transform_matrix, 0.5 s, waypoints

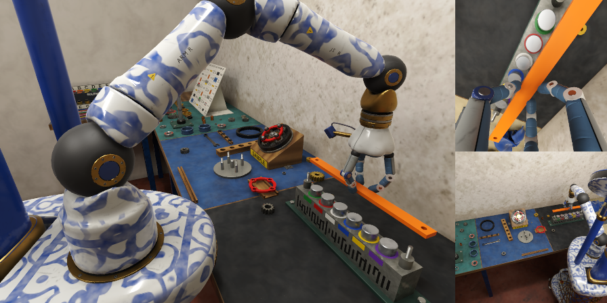R 573 167 166, 0 -1 -100, 94 33 -1, 29, tips 0 -27 146, 17 10 145, -17 10 145. Base. Camera 262 -371 509, 0 91 -41, 100 -2 -4
matrix: -0.335 0.942 -0.005 0.573 0.942 0.334 -0.013 0.167 -0.011 -0.009 -1.000 0.166; gripper: 0.029; thumb: 0.000 -0.027 0.146; index: 0.017 0.010 0.145; middle: -0.017 0.010 0.145
base: 0.000 0.000 0.000

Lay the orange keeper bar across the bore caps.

matrix: -0.336 0.942 0.005 0.573 0.942 0.336 -0.017 0.167 -0.018 -0.001 -1.000 0.160; gripper: 0.013; thumb: 0.000 -0.015 0.142; index: 0.017 0.004 0.143; middle: -0.017 0.003 0.143
